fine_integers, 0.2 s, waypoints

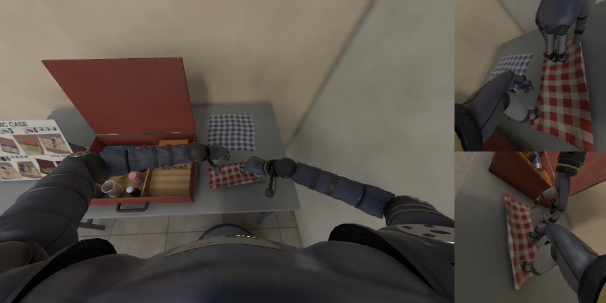R 406 -129 53, 15 -3 -99, 48 88 5, 45, tips 15 17 124, 23 77 126, 6 77 125, -10 40 66, -21 39 60. L 475 9 53, 0 0 -100, -64 77 0, 46, tips 15 -17 124, 24 -77 126, 6 -77 125, -10 -40 66, -21 -39 60. Base. Head -3 58. Camera 119 -3 727, 53 -3 -85, -5 -100 0
40595,-12898,5341,7491,28975,147,4516,1512,1677,12397,2347,7679,12555,639,7708,12535,-1002,3986,6614,-2111,3891,5989,47524,943,5304,10753,-29510,-63,4566,1504,-1655,12447,2356,-7715,12590,645,-7727,12521,-983,-4044,6605,-2133,-3918,5981,0,0,0,-525,10134

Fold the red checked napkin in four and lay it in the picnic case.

39679,-11646,5311,5150,29300,187,4493,1519,1667,12398,2344,7635,12552,636,7714,12531,-1007,3982,6601,-2120,3937,5954,47709,-302,5276,8671,-30182,-60,4590,1512,-1630,12449,2402,-7809,12522,645,-7671,12563,-985,-4055,6555,-2085,-3955,5922,0,0,3,-525,10108
